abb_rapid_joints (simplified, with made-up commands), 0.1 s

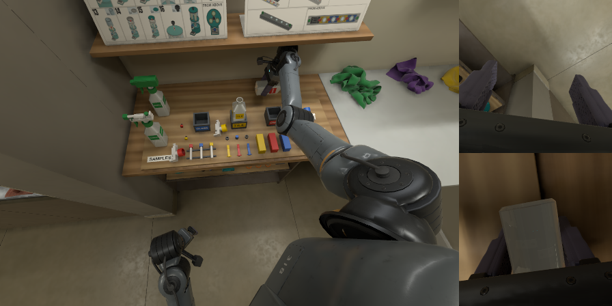R joints 44 30 52 46 -4 -99 82, 505 -684 882, 22 23 -95, 72 -69 0, 56. L joints -10 7 -31 120 3 -107 29, 310 90 798, 0 0 -100, 0 100 0, 94. Torso joints 425. Base. Head -50 65. Camera 199 -47 1536, 28 -33 -90, -77 -64 0
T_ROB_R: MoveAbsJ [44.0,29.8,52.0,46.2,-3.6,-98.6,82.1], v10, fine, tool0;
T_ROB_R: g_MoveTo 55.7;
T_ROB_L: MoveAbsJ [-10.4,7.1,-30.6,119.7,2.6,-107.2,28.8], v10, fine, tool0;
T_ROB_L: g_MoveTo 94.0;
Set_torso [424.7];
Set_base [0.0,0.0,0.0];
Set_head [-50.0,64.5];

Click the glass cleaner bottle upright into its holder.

T_ROB_R: MoveAbsJ [43.9,29.1,52.5,47.8,-3.3,-99.3,82.3], v80, fine, tool0;
T_ROB_R: g_MoveTo 45.7;
Set_base [0.1,0.1,0.0];
